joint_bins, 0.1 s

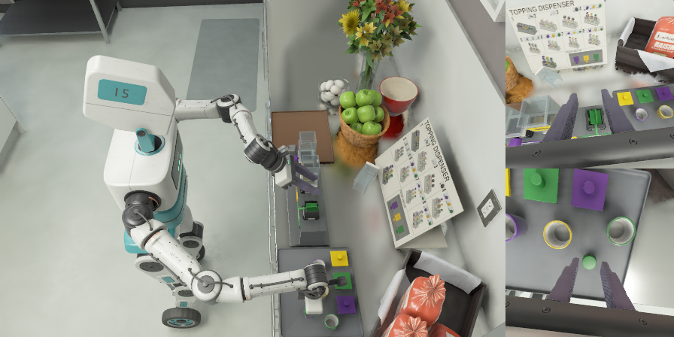R joints 84 47 -76 54 81 -95 7, 575 -440 963, 0 0 -100, -2 -100 0, 41. L joints 105 -13 -76 60 55 -92 69, 608 -118 1210, 71 0 -71, 0 -100 0, 45. Torso joints 397. Base. Camera 435 -870 2283, -2 61 -79, 100 -2 -4

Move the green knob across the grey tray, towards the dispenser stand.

126 128 128 128 128 130 128 81 128 128 128 128 128 128 128 89 128 128 128 128
